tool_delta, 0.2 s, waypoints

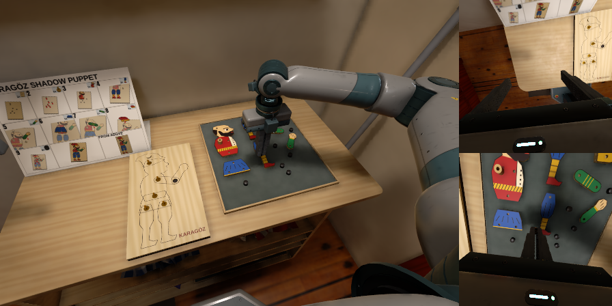R 104 522 465, 0 100 0, 96 0 27, 5. L -523 308 265, 0 100 0, 96 0 28, 128. Base. Head -16 49. Camera 603, 0 75 66, 100 0 0

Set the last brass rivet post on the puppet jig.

R502427500500500500496 L500500500500500500500 B500500500
